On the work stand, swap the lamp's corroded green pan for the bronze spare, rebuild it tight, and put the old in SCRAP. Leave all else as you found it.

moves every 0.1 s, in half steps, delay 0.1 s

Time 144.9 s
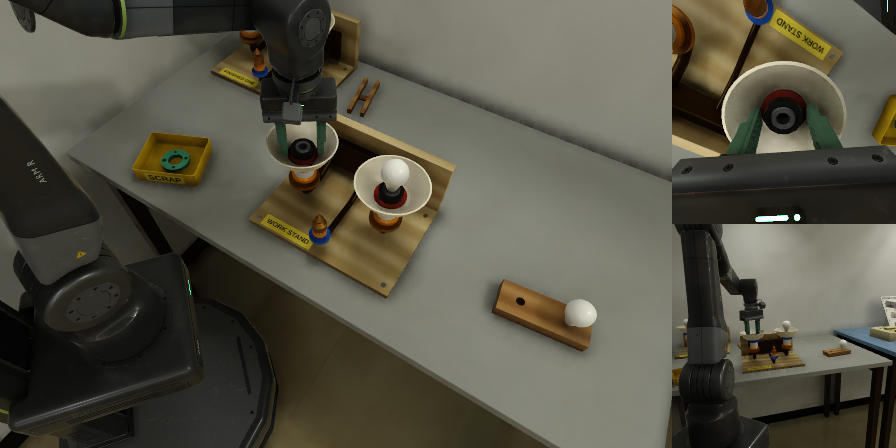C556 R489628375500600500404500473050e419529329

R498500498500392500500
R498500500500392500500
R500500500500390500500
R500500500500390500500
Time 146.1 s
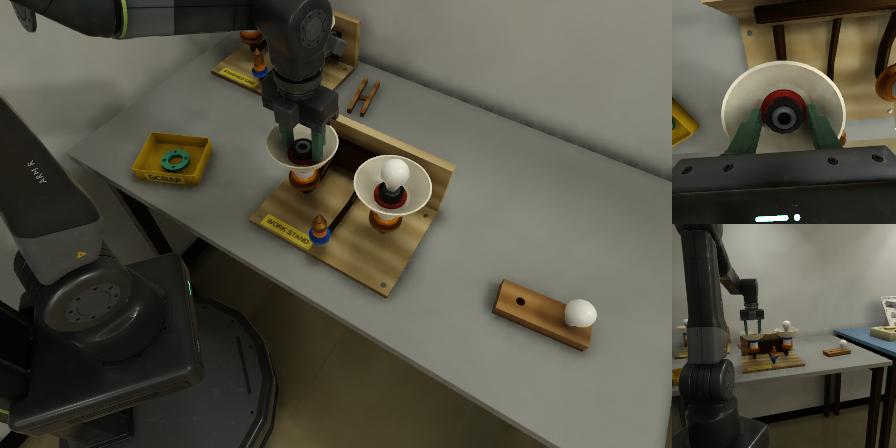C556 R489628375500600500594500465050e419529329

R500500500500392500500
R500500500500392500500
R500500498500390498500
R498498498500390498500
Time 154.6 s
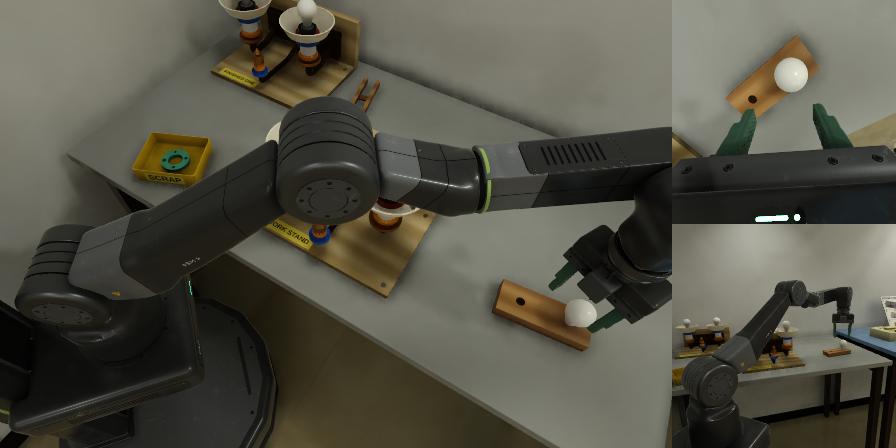C556 R592640309499600500552501414063e500579322

hold
hold
hold
hold
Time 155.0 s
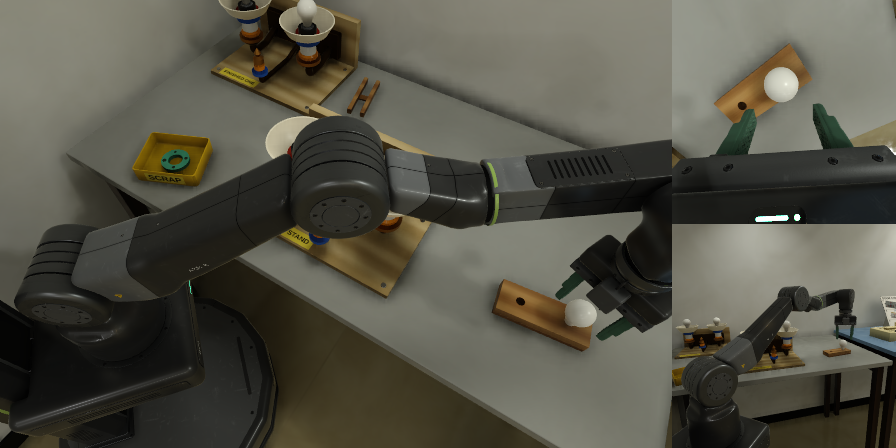C556 R594642308500600500555500416063e502583321

hold
R498496502
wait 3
R503520507
R510542512
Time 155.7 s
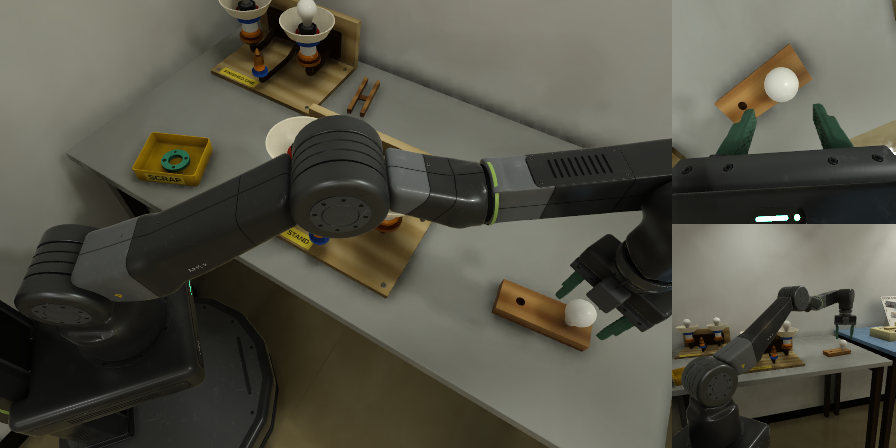C556 R594642308500600500554500416063e502584321

R515554514
R517552514
R514542511
R508526508500500500475
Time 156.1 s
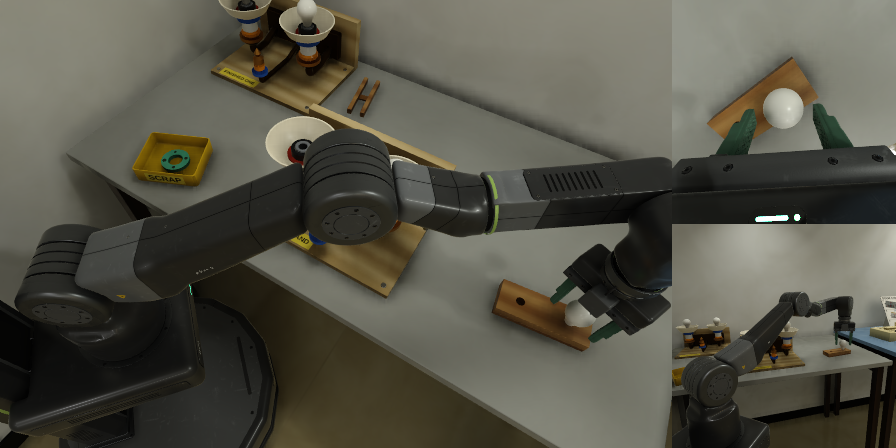C556 R598654311500600500554500416063e506591323

R502510502
R498502502500498498500
hold
R498498500500500500500
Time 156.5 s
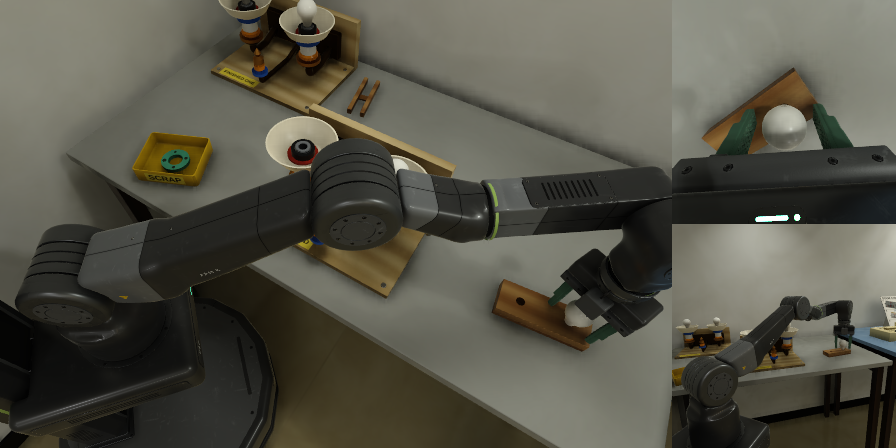C556 R599657312500600500555500417055e506592323

hold
hold
R498498502
R498498502500500500496
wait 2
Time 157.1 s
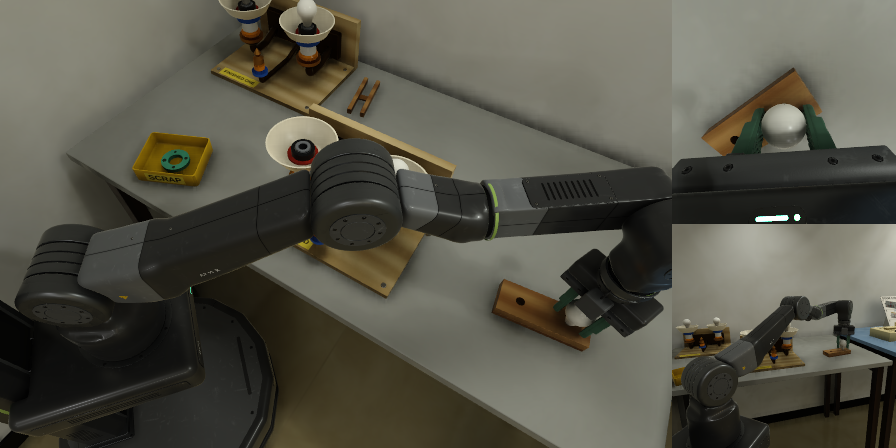C556 R599657312500600500555500416041e507593323

R498472502
R493444503500498500500
R477422509500492500500
R459414518500484500500
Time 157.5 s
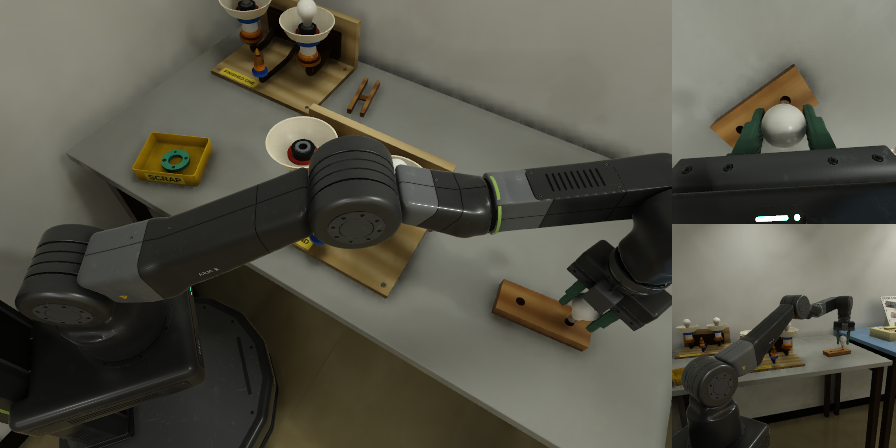C556 R598649312500600500556500417041e506592323

R439416525500474500500
R426428531500468500500
R420432536500466500500
R418432535500464500500
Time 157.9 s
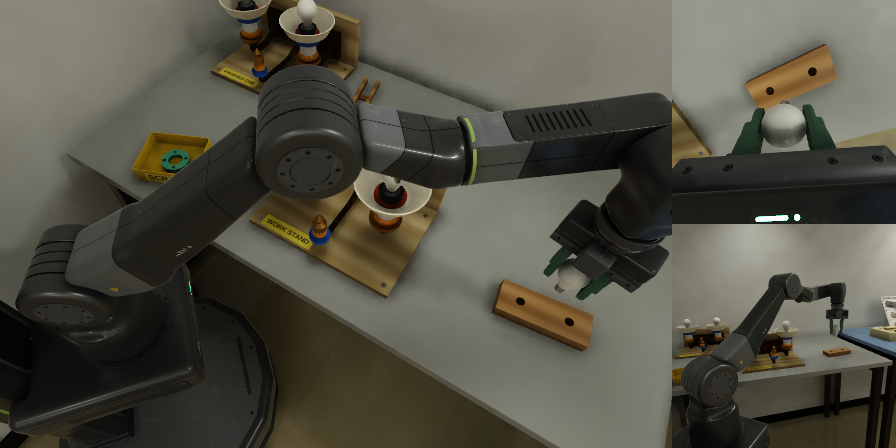C556 R582630319500600500574500433041e490566326

R419430533500464500500
R421430534500466500500
R421432534500466502500
R418434535500466502500
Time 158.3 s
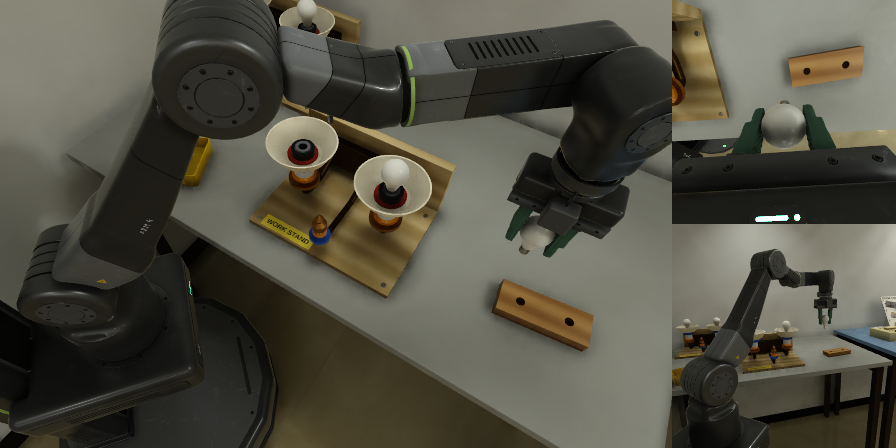C556 R565615326500600500590500456041e472550328

R418438539500464500500
R415444542500464500500
R414454546500464502500
R413464550500464502500
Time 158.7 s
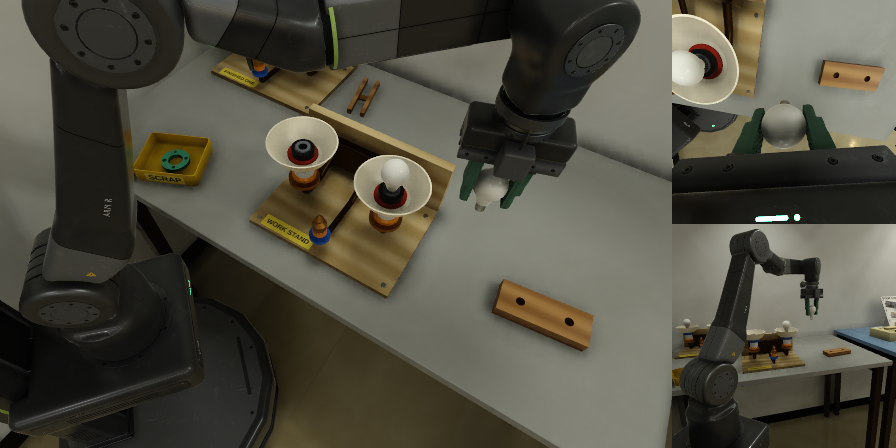C556 R548604334500600500598500478041e458541329

R412478554500464500500
R411486558502462500500
R411492560502462500500
R412496562500464500500
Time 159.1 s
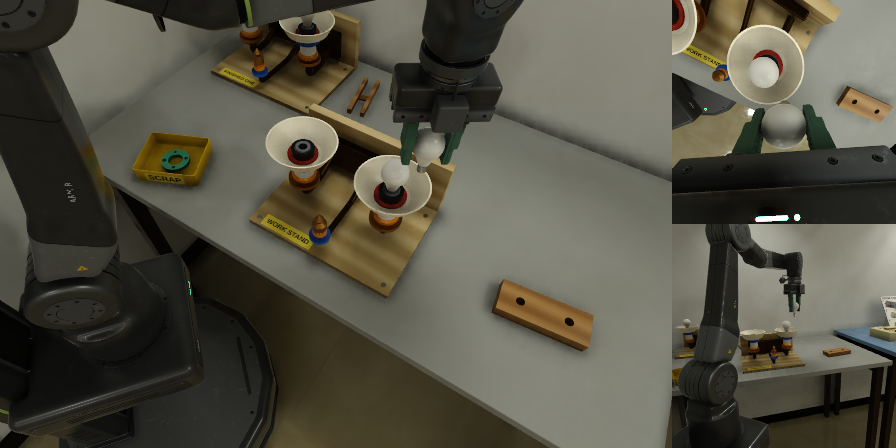C556 R529600346500600500600500507041e440534330

R412498562500464500500
R410498562500464502500
R410498562502464502500
R412500562502464500500
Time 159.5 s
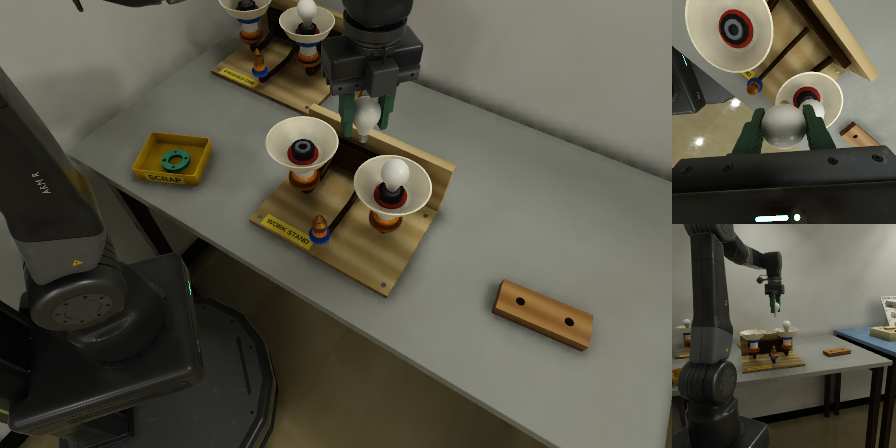C556 R507600362500600500592500538041e422529327

R417508559500464500500
R425522553500464500500
R444546541502464502500
R461566528502466502500
